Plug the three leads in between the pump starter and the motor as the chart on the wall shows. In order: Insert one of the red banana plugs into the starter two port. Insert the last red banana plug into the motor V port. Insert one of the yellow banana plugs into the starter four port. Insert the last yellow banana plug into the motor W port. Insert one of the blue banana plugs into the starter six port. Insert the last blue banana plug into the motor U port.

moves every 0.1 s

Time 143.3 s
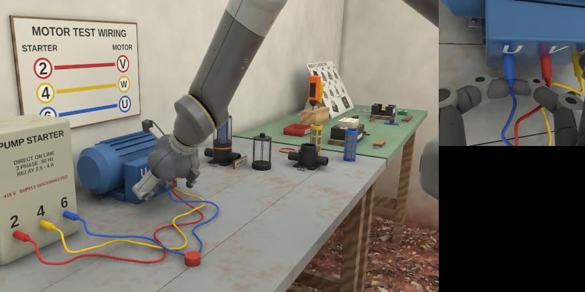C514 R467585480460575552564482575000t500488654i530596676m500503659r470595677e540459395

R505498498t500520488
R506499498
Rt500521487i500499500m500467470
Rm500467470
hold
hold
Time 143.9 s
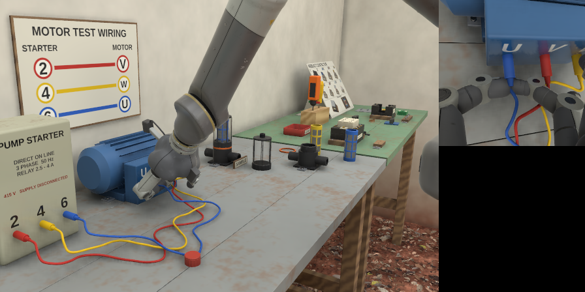C514 R468585479460575552564482575000t500488655i530595676m500502659r470595677e540459394

R503499498t500518489i500502499m500470474r500503498
R502498498t500508495i500513493m500487488r500514492
R502498497t500495501i500525485m500509498r500524485
R501496496t500490503i500518489m500519502
R503494495t500489503i500516489m500520501r500515490
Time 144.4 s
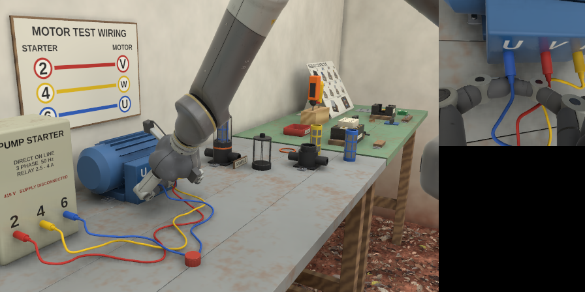C514 R468585478460575552564482575000t500485656i530616665m500509658r470614665e541459394

R505493495t500492502i500509492m500518502r500509493
R507489495m500510501r500507495
R510481494t500497500m500503500
R514470491500499501500t500489502m500507500
R519464490499498502500t500484503m500514506
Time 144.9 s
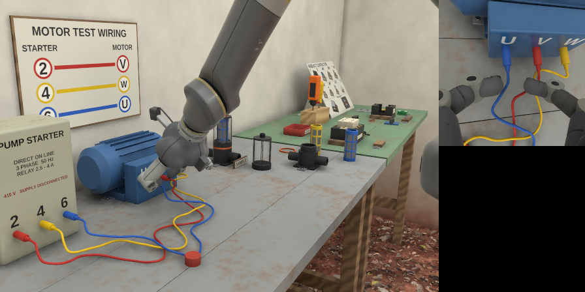C514 R473575475459575552563483575027t500476658i530624657m500526660r470625657e547450391

R522461490499498503500t500482512m500517516
R523459489499497503500t500476517m500523517
R523459488498496504500t500481514
R523459489498495504500
R521462490498496504500
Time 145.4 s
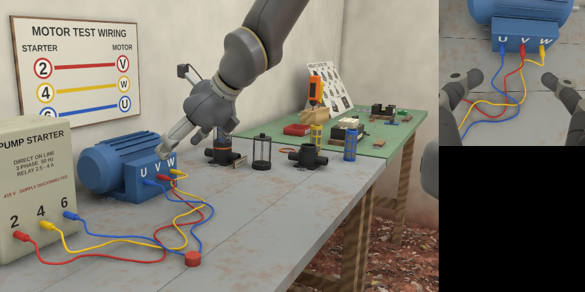C514 R485553468450573547559489580082t500447676i530625657m500552678r470625657e571429395

R519465490498497504500
R516470491499497503500t500500499
R514475494499497502500
R511481495499498502500
R507486496500499502500
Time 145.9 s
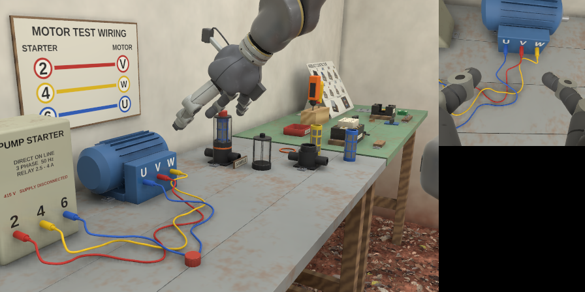C514 R494537463443571542555495584084t500445676i530625657m500553678r470625657e592418398

R503492498
R501497499500500500500
hold
hold
hold
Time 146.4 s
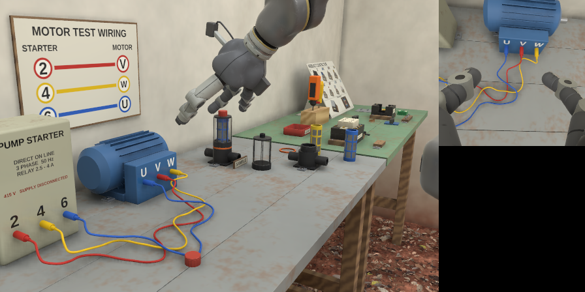C514 R495535463442571541554495584084t500445676i530625657m500553678r470625657e595418397

hold
hold
hold
hold
hold
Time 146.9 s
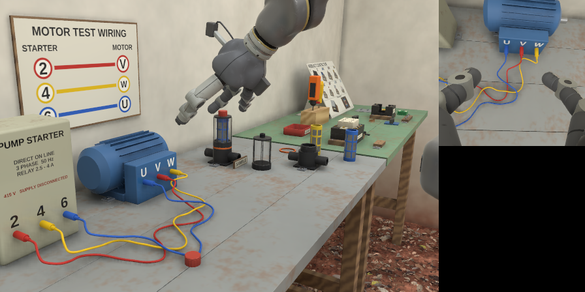C514 R494535462442571541555495584084t500445676i530625657m500553678r470625657e595418397

done
